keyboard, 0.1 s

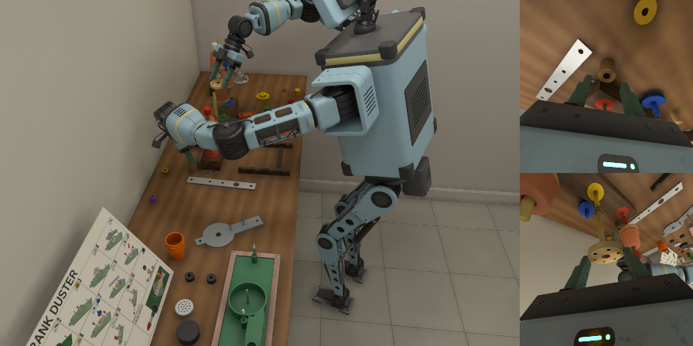R -168 774 1427, -41 82 -39, 68 0 -73, 60. L -279 988 1245, 24 97 11, -39 -1 92, 52. Base. Camera 1877, -1 65 76, 100 2 0

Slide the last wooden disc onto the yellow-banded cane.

R> a5 s3 x6
